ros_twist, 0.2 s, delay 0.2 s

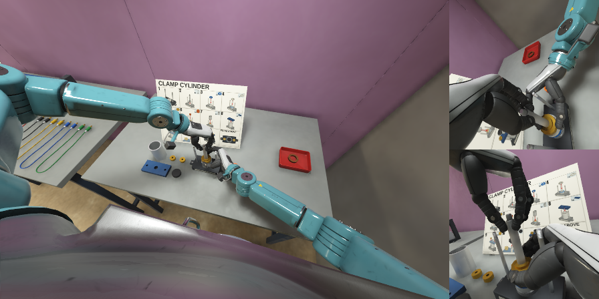R 424 183 76, 2 87 -50, 98 9 19, 32, tips 17 24 124, 21 66 124, 4 75 126. L 426 185 154, -1 1 -100, -59 81 1, 6, tips 14 -35 124, 24 -55 125, 6 -58 125. Base. Head 14 54. Camera 103 18 634, 57 14 -81, 25 -97 0

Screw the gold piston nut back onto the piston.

right_twist: {linear: {x: 0.000, y: 0.000, z: 0.000}, angular: {x: 0.00, y: 0.00, z: 0.00}}
right_gripper: {position: 0.017}
right_thumb: {thumb_x: -0.001, thumb_y: 0.024, thumb_z: -0.005}
right_index: {index_x: 0.000, index_y: -0.011, index_z: -0.001}
right_middle: {middle_x: -0.002, middle_y: -0.006, middle_z: -0.001}
left_twist: {linear: {x: 0.002, y: -0.002, z: 0.000}, angular: {x: 0.03, y: -0.01, z: 1.69}}
left_gripper: {position: 0.000}
left_thumb: {thumb_x: 0.000, thumb_y: 0.000, thumb_z: 0.000}
left_index: {index_x: 0.000, index_y: 0.000, index_z: 0.000}
left_middle: {middle_x: 0.000, middle_y: 0.000, middle_z: 0.000}
cmd_vel: {linear: {x: 0.000, y: 0.000}, angular: {z: 0.00}}
head: {pan: 0.00, tilt: 0.00}
